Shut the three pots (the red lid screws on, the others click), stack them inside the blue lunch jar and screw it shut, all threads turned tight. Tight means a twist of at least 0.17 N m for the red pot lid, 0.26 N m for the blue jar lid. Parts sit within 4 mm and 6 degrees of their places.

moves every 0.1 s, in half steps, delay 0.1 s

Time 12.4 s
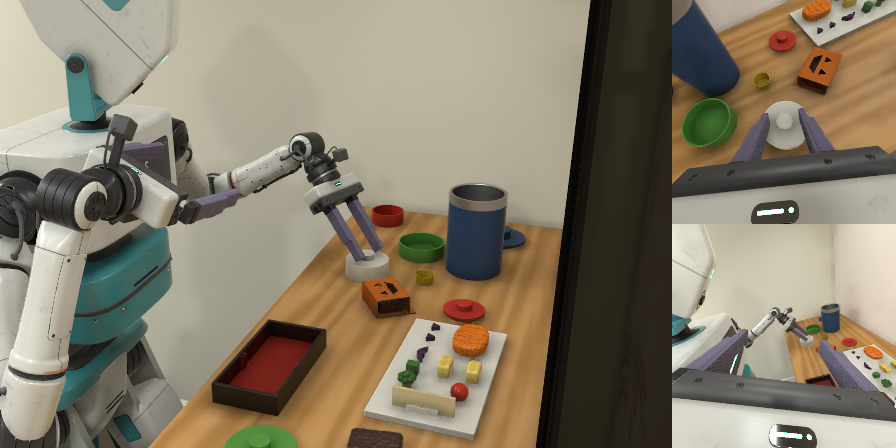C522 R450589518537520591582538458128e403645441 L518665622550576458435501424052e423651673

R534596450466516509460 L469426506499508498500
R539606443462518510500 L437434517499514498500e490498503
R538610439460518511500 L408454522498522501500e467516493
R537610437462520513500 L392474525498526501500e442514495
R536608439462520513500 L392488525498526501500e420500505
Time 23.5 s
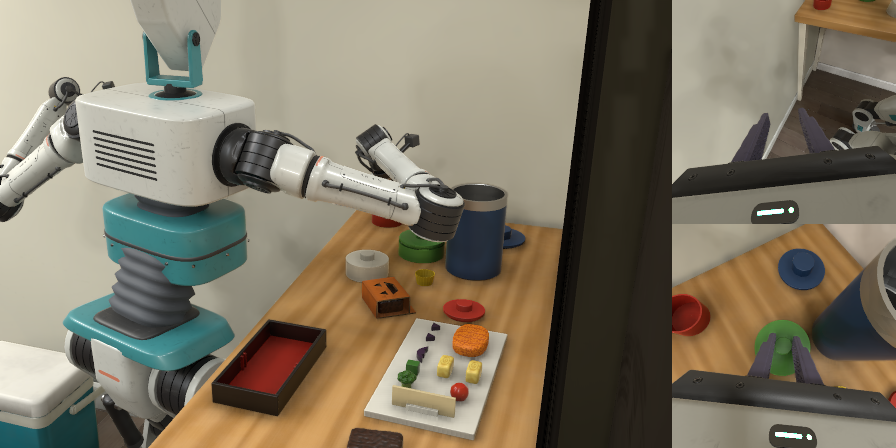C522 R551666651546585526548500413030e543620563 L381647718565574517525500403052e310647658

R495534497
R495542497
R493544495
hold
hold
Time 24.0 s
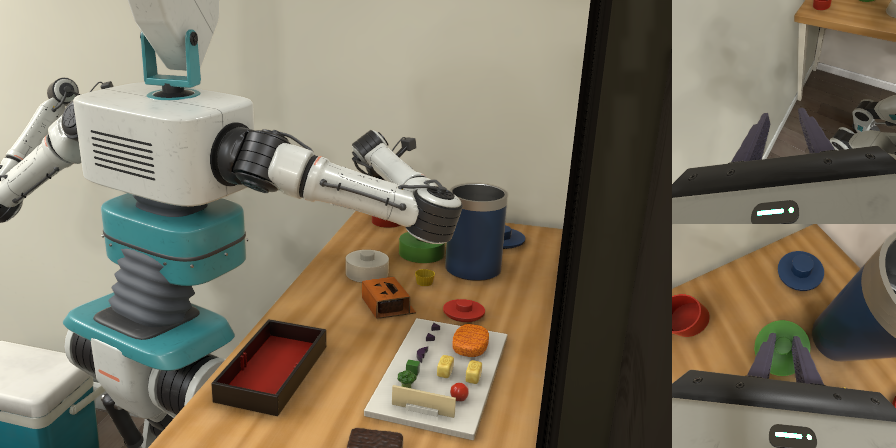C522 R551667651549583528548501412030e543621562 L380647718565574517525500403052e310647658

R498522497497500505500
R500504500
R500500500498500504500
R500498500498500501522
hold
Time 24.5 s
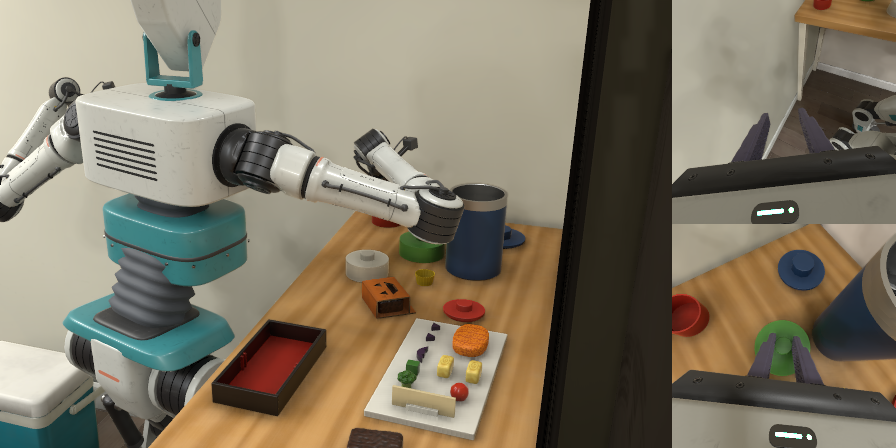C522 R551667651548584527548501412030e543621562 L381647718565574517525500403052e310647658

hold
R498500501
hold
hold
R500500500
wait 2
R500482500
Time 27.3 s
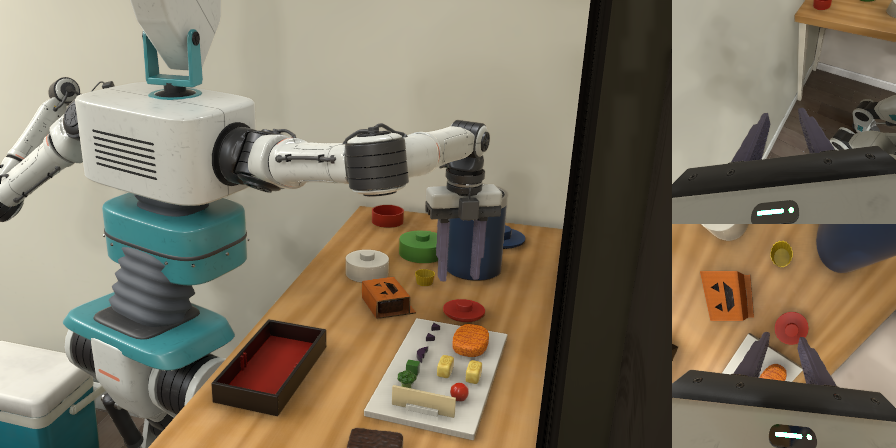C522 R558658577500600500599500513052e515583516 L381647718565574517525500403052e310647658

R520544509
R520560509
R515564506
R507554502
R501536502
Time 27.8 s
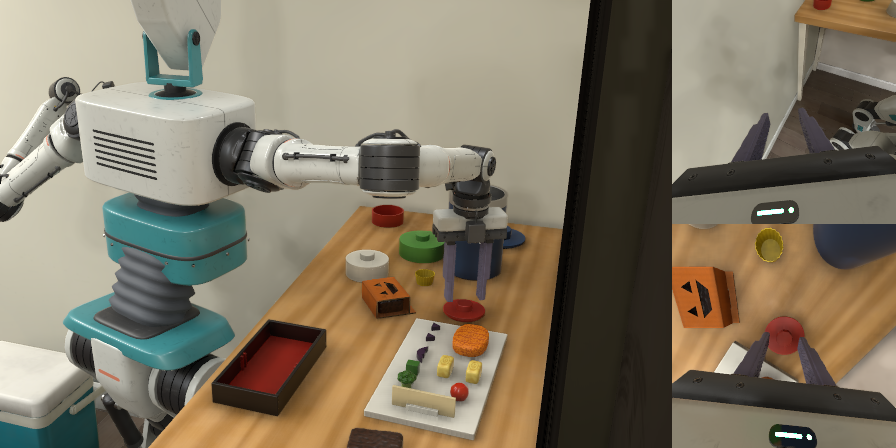C522 R562671579500600500599500513052e520585519 L381647718565574517525500403052e310647658

R500518500
hold
hold
R500498500500500500460
R500498500500500500460
R500500500500500500460
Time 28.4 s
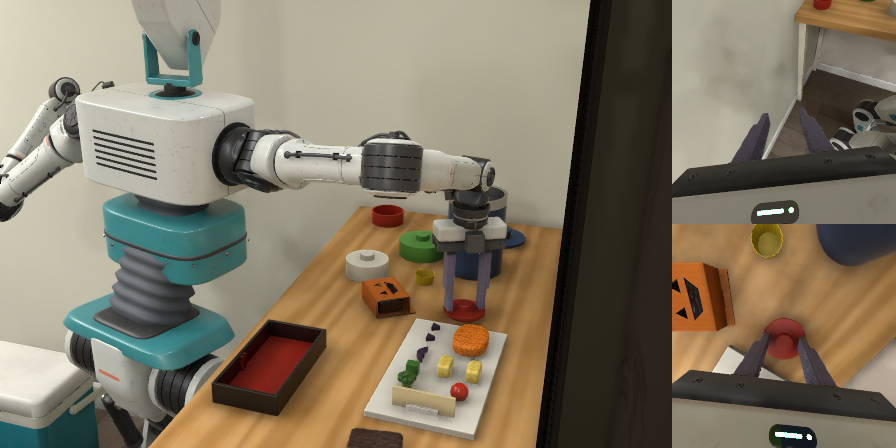C522 R562675579500600500599500513052e521586520 L381647718565574517525500403052e310647658

hold
R500500500500500500469
hold
hold
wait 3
R500482500
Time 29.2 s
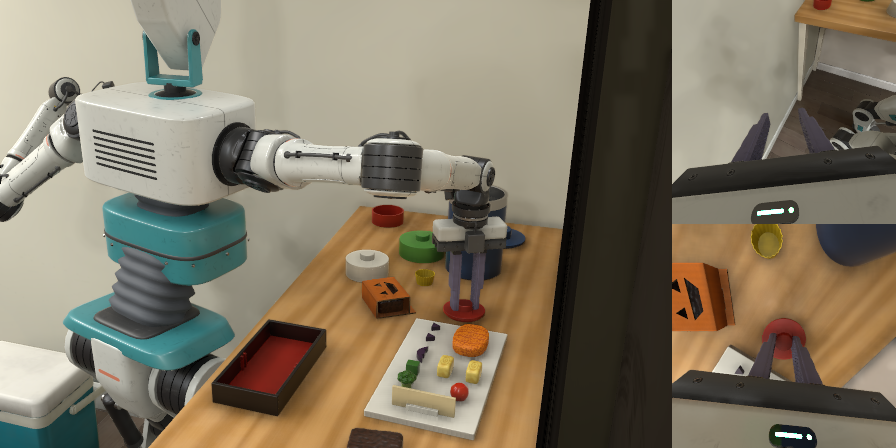C522 R562675579500600500599500513028e520586520 L381647718565574517525500403052e310647658

R498458501
R497430505500496500500
R491412515500490500500e495506494
R472422545500468500500
R451446577498442501500
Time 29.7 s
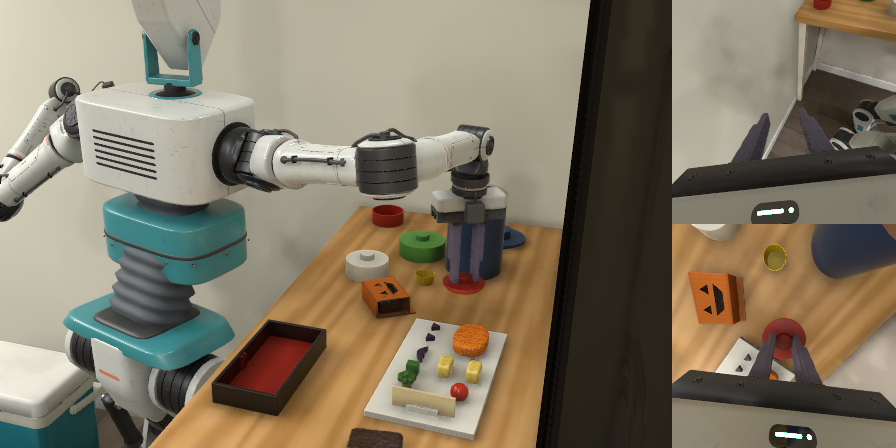C522 R560658582501600500598499519028e519585519 L381647718565574517525500403052e310647658

R441474596498428501500
R442494604500424503500
R451504613501424502500
R464504618501424502500
R473502621500424500500
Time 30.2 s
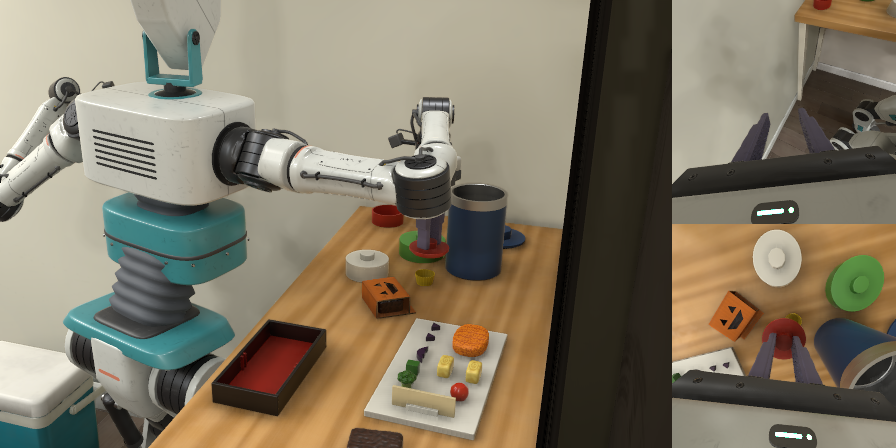C522 R546654609500600500564500577028e534597533 L381647718565574517525500403052e310647658

R482502622500426500500
R486504624503426500500e534532626
R489504624503428500500e524492617
R493502623502428499500e515474613
R497502625502428499500e505474613
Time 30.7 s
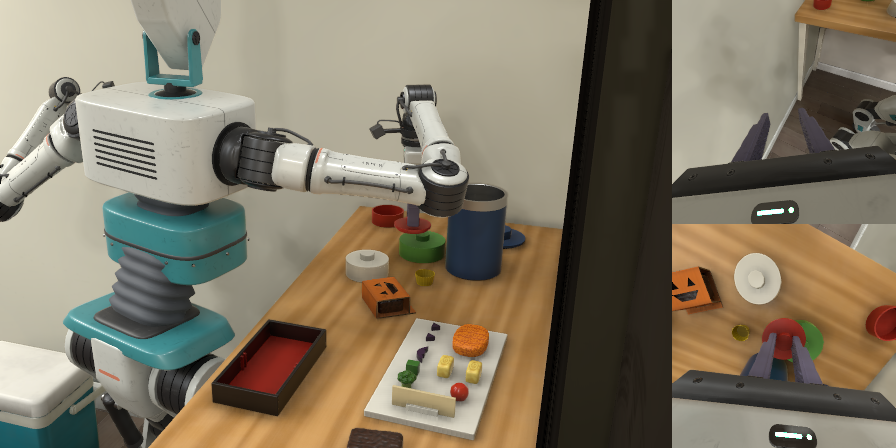C522 R541654642499600499499501600028e546610568 L381647718565574517525500403052e310647658

R501502624503430500500e494486612
R501502624503430500500e484490612
R502504621502432499500
R501504617503434498500
R500502597504446499500
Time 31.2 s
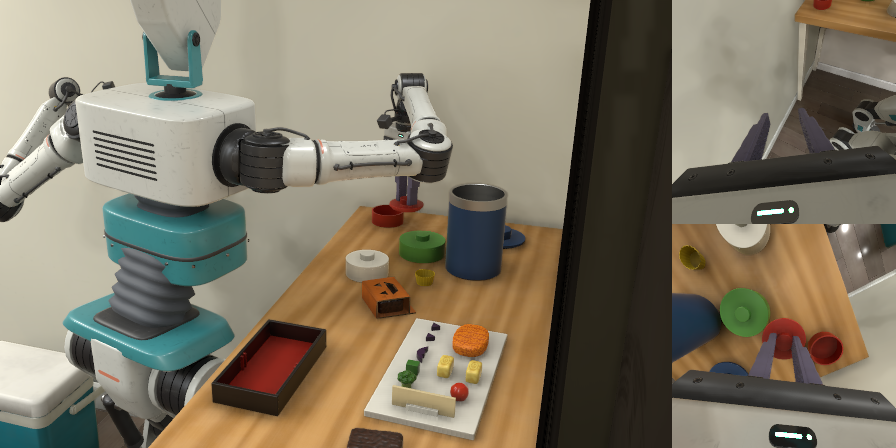C522 R541655675499600498438501578028e543605600 L381647718565574517525500403052e310647658

R502502570504460499500
R504502537503478500500
R504502512502494499500
hold
hold
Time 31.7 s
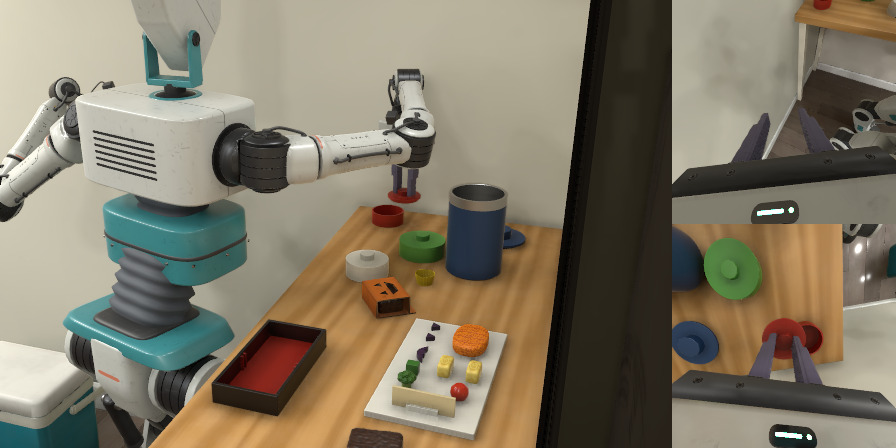C522 R541655688500600500420500560028e537603615 L381647718565574517525500403052e310647658

R500502500
hold
hold
R500502500
hold
hold
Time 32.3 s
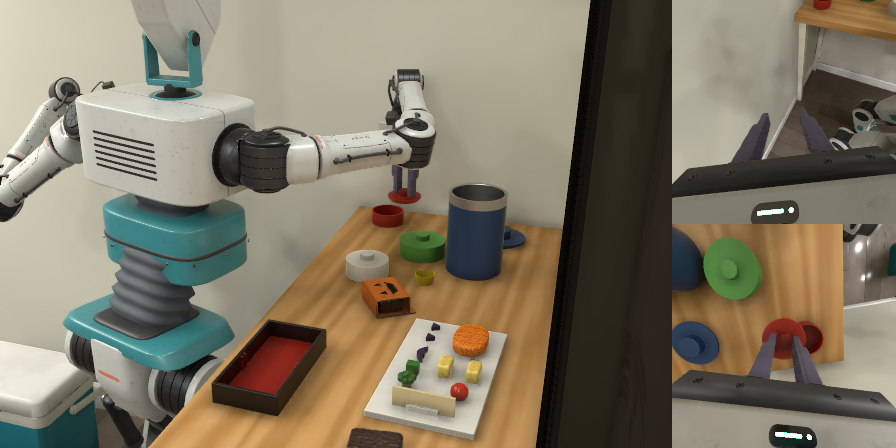C522 R541655688500600500420500560028e537603614 L381647718565574517525500403052e310647658

hold
R487508516
R473516534
R465528546
R462534548500500500500
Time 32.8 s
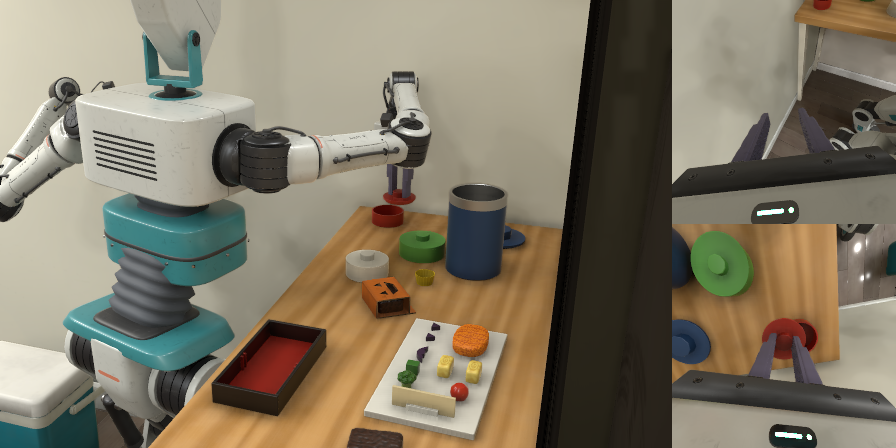C522 R538658693500600500420500561028e535604618 L381647718565574517525500403052e310647658

R472538535
R486538521
R496534508
R498526501501506502500
R500514500500538500500
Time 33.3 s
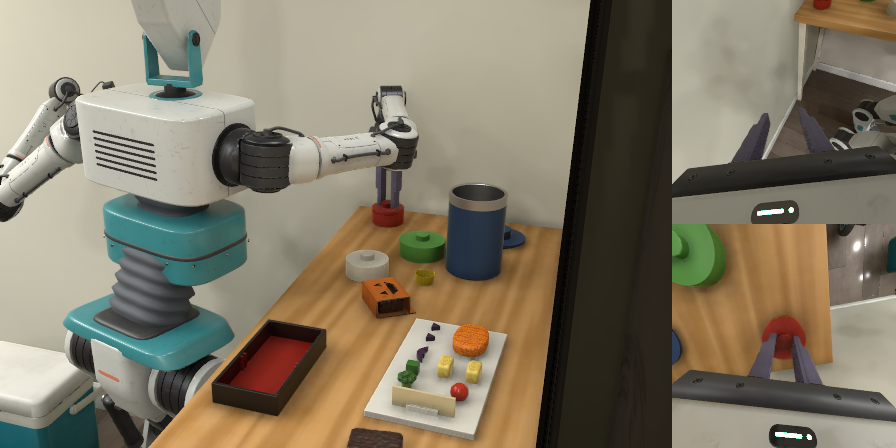C522 R532667700500600500421500561028e529607625 L381647718565574517525500403052e310647658

R502514499500574500500
R502514499500590500500
R500514497500594500500
R500514497500594500500
R500514497501594502500
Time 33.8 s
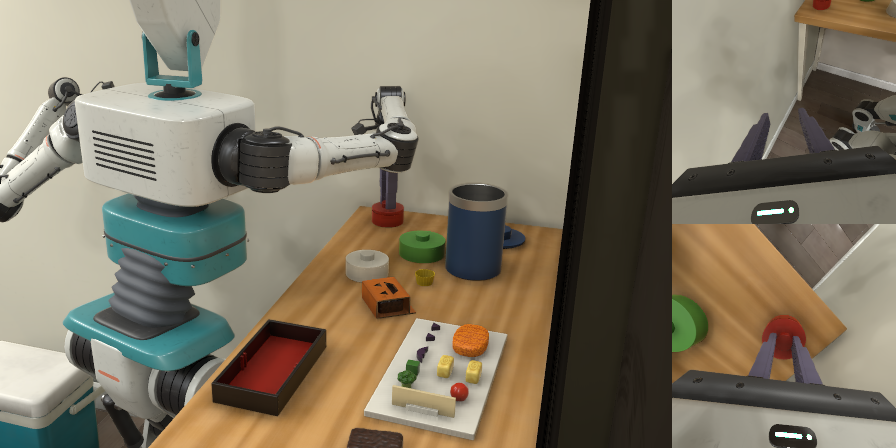C522 R532667700501600500480500598028e529608625 L381647718565574517525500403052e310647658

R500514497501594502500
R500514497501594502500
R500514497500594500500e499516498
R500514497500594500500e498522497
R500514497501594502500e500518497
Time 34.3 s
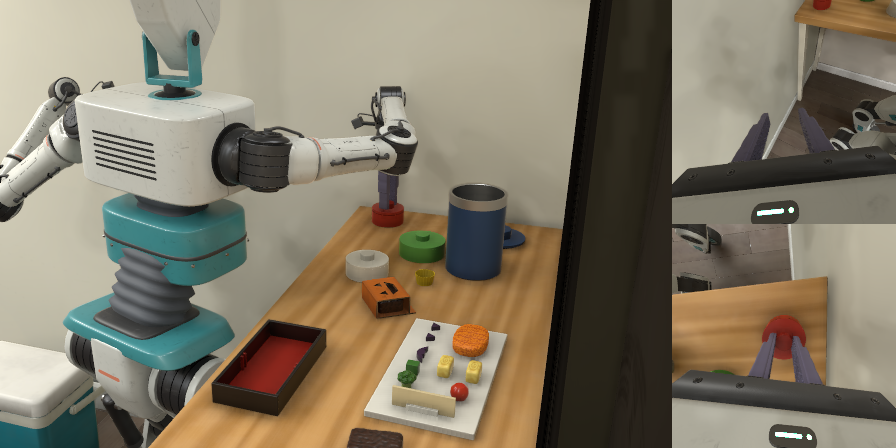C522 R532667699500600500562500579028e529610625 L381647718565574517525500403052e310647658

R500514497500588500500
R500514497500554500500
R500512497500520500500
hold
hold
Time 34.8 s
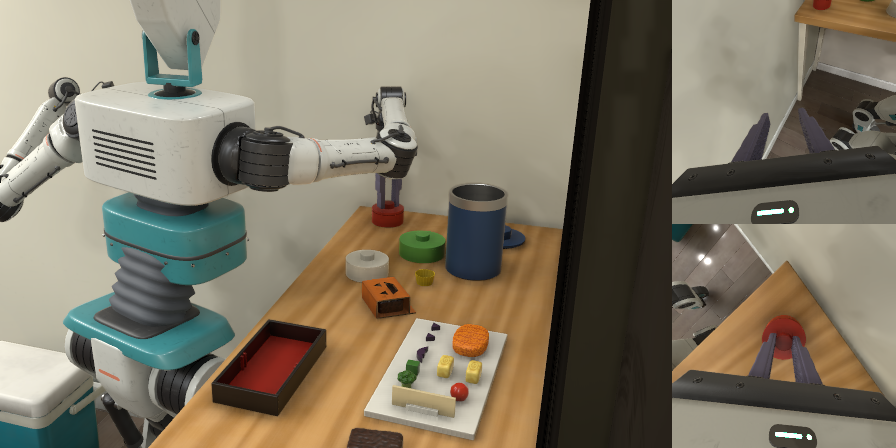C522 R532667699500600500592500539028e529611625 L381647718565574517525500403052e310647658

R500506500
R500502500500500500516
R500500500
hold
hold
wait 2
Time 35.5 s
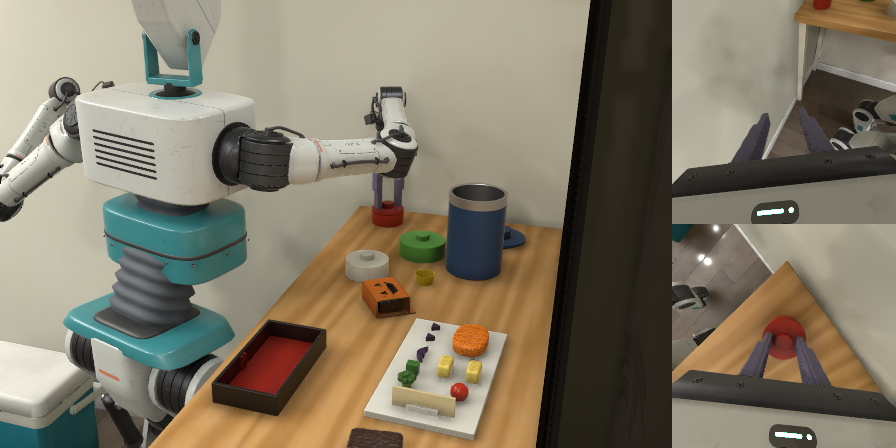C522 R532668699500600500592500539044e529611625 L381647718565574517525500403052e310647658

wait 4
R500498500
hold
hold
hold
R500496500500460500500
R500494500500418500500
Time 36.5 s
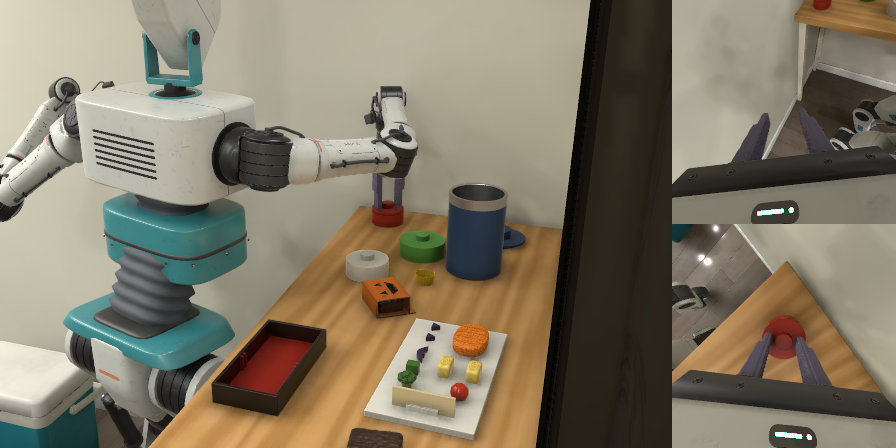C522 R532667699500600500591500542044e529611625 L381647718565574517525500403052e310647658

R501496502500402500500
R500500500500402500500
R498502501499402498500
R500500500500402500500
R500500500500402500500
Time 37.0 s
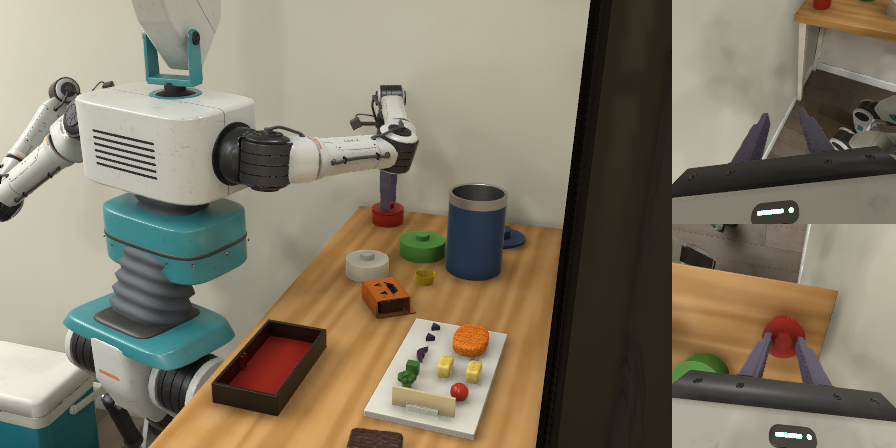C522 R532667700500600500522500597044e529609625 L381647718565574517525500403052e310647658

R500500500500402500500
R500502500500402500500
R500502500500402500500
R500500500500402500500
R500500500500410500460
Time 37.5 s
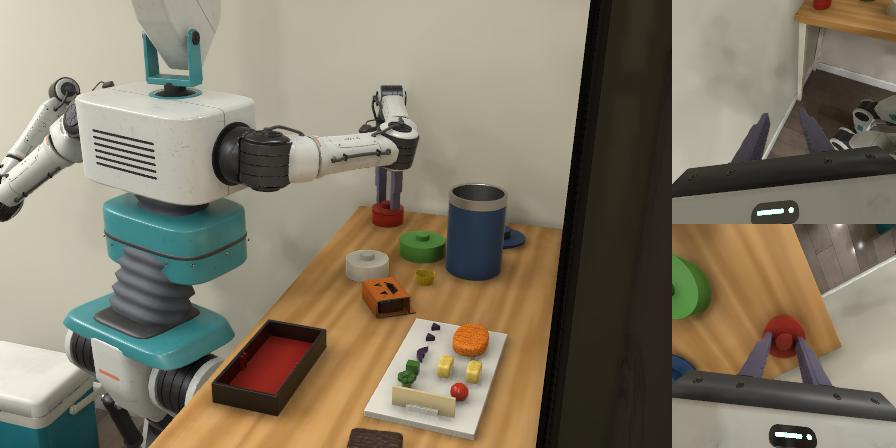C522 R532667700500600500436500577044e530607625 L381647718565574517525500403052e310647658

R500500500500444500460
R500500500500480500460
hold
hold
R500500500500500500470
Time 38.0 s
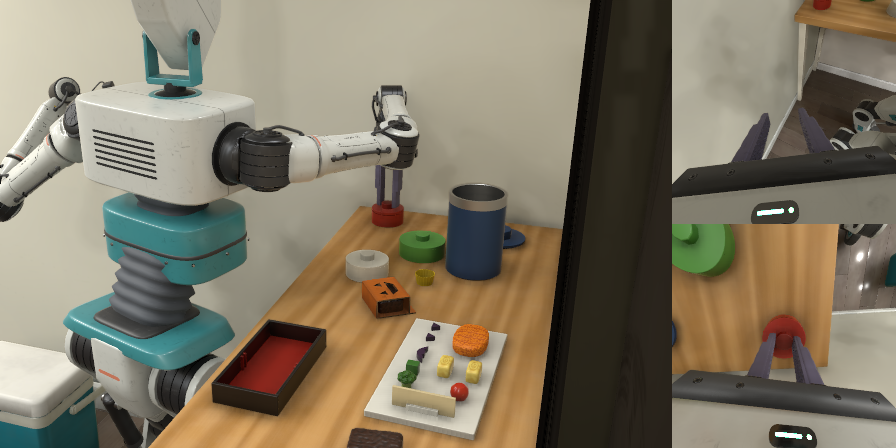C522 R532667700500600500414500550030e530607625 L381647718565574517525500403052e310647658

hold
hold
R500506500500542500500
R500512500500582500500
R500514500500596500500e498516501
R498514501500598500500e497520500
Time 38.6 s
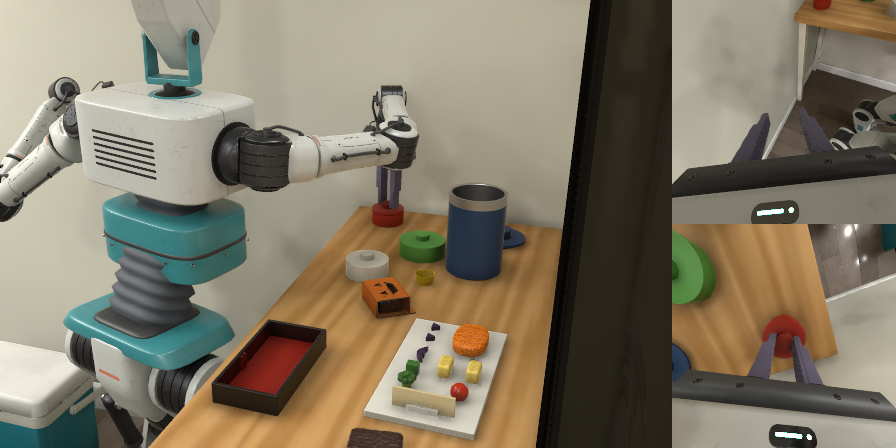C522 R532667700500600500439500579029e530607625 L381647718565574517525500403052e310647658

R498514501500600500500
R500514500500600500500
R500514500500598500500
R500514500500598500500
R500514500500600500500
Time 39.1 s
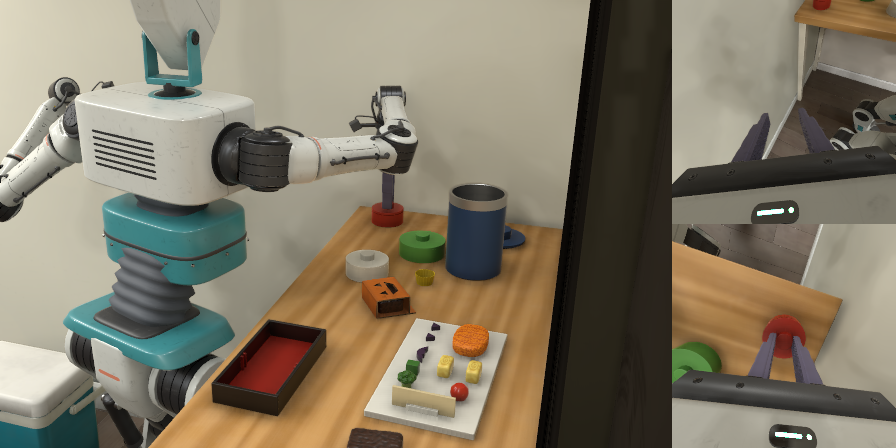C522 R532667700500600500526500597029e529609625 L381647718565574517525500403052e310647658

R500514500500600500500
R500514500500600500500
R500514500500592500500
R500514500500558500500
hold
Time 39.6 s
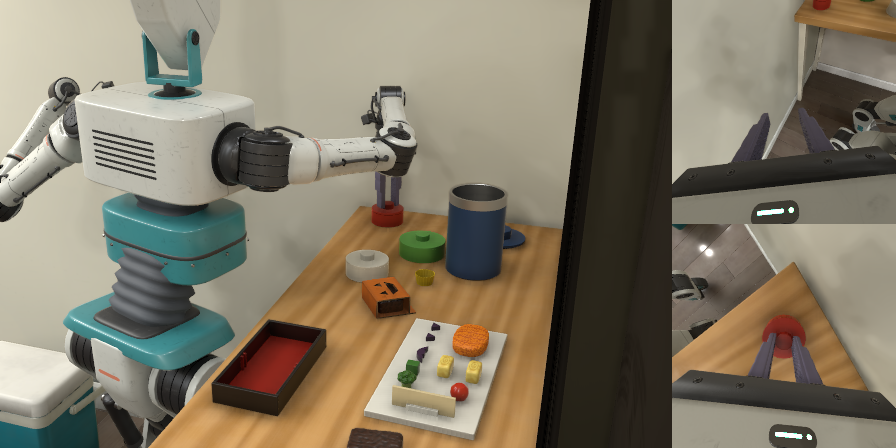C522 R532667700500600500591500542029e529611625 L381647718565574517525500403052e310647658

hold
hold
R500506500
R500498500500500500515
hold
hold
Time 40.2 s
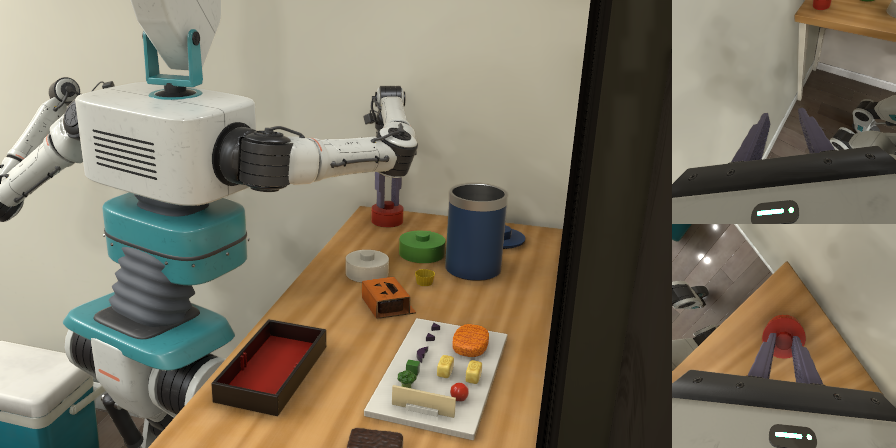C522 R532667700500600500592500539029e529611625 L381647718565574517525500403052e310647658

R500498500
hold
hold
hold
R500500500500460500500
R500500500500418500500
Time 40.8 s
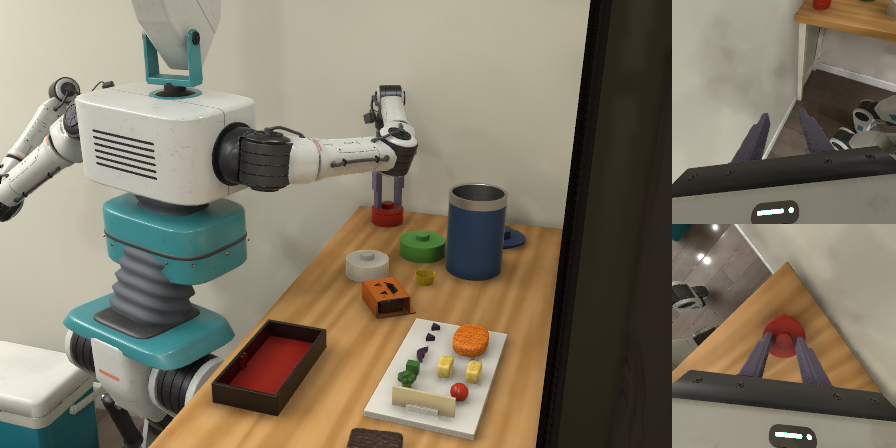C522 R532667700500600500591500542044e529610625 L381647718565574517525500403052e310647658

R500500500500404500500
R500502500498402501500
R500502500498402501500
R500500500500402500500
R500500500500402500500
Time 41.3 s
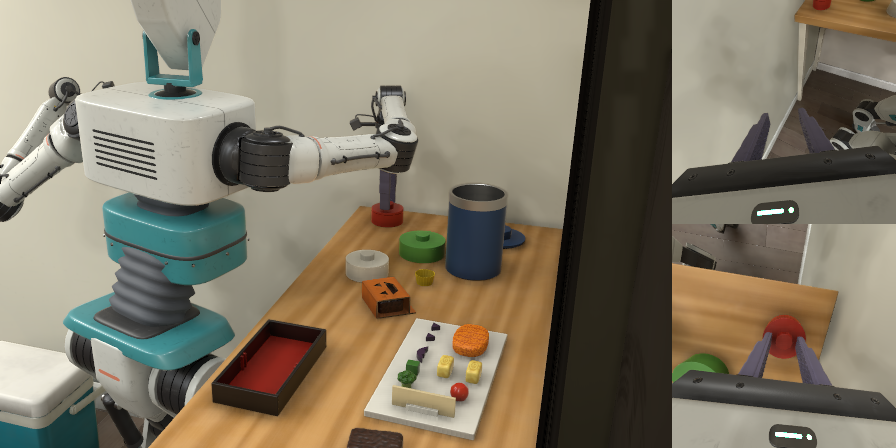C522 R532667700500600500523500597044e529609625 L381647718565574517525500403052e310647658

R500500500500402500500
R500502500500402500500e500504497
R500500500500402500500
R499502498500402500500
R500500500500408500460
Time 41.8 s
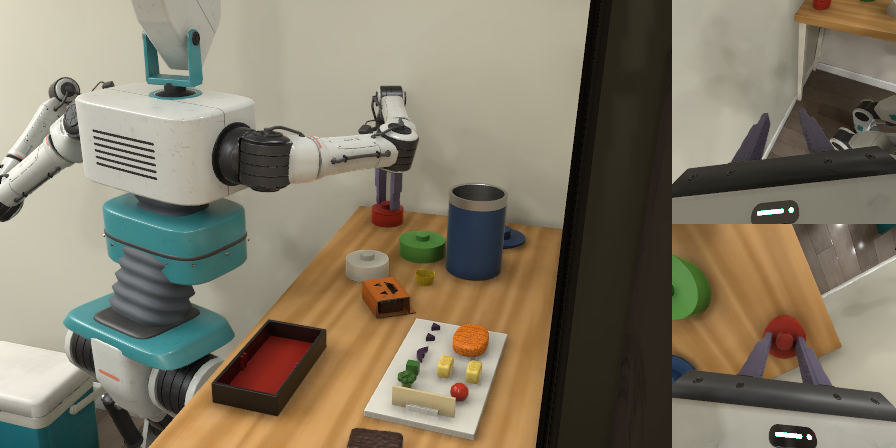C522 R532667700500600500436500577044e529608625 L381647718565574517525500403052e310647658

R500500500500444500460
R500500500500480500460
hold
hold
R500500500500500500470
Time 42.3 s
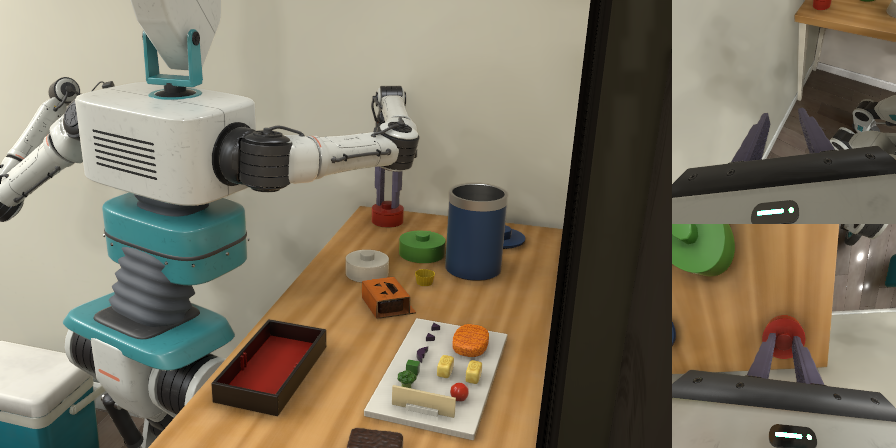C522 R532667699500600500413500550030e530607625 L381647718565574517525500403052e310647658

hold
hold
R500508500500546500500
R500514500500592500500
R500514500500610500500
R500514500500612500500
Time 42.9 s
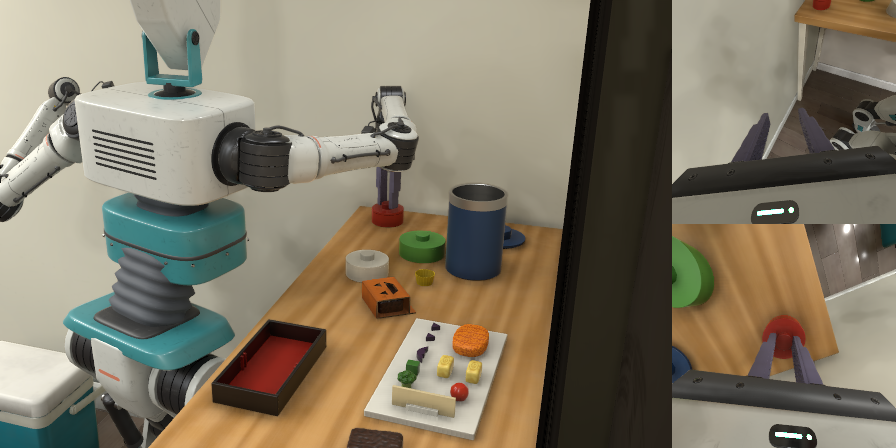C522 R532667700500600500442500582029e530608625 L381647718565574517525500403052e310647658

R500514500500610500500
R500516500500602500500
R500524500500566500500
R500534500500530500500
R500542500500540500500
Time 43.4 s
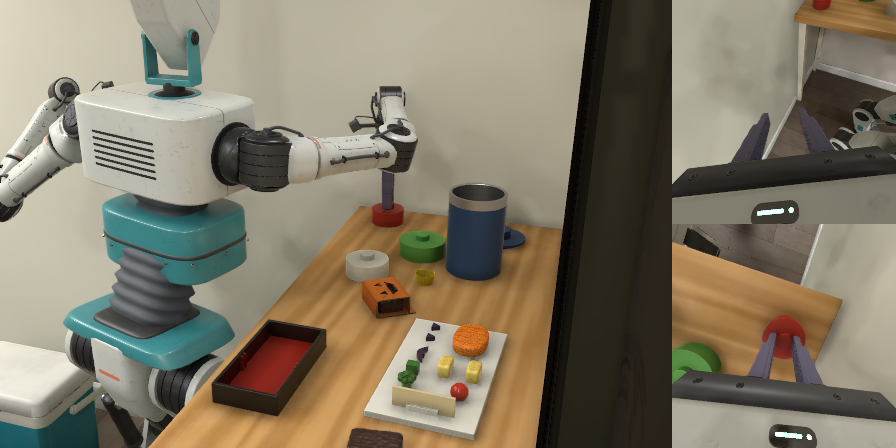C522 R532667700500600500519500598029e529609625 L381647718565574517525500403052e310647658

R502548499500570500500
R502550499500584500500
R500550497501588502500e501538494
R500550497501588502500
R499550498500582500500
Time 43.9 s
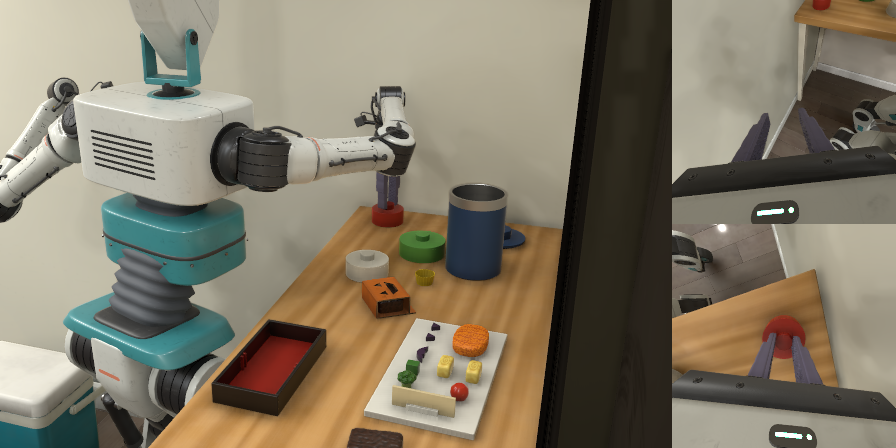C522 R532667700500600500576499565029e528610626 L381647718565574517525500403052e310647658

R499550498498552501500
R500550497498522501500
hold
hold
R500524497
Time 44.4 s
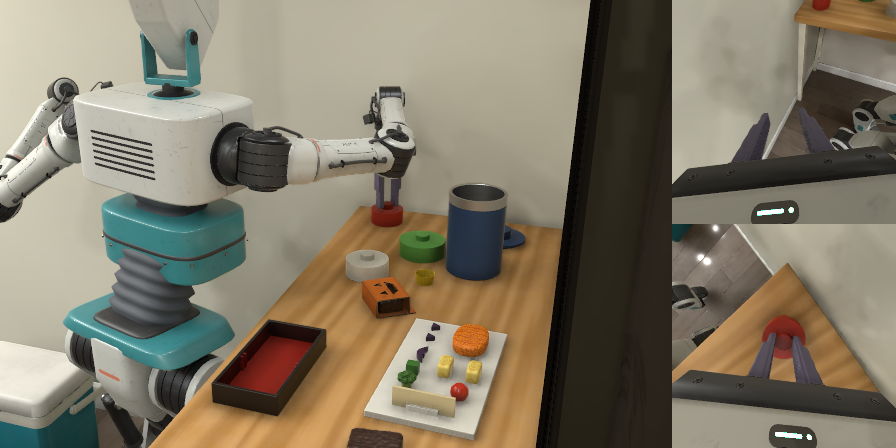C522 R532667700500600501592499540029e528612626 L380647718565574517525500403052e310647658

R500504500
R500498500
R499496498498500501515
hold
hold
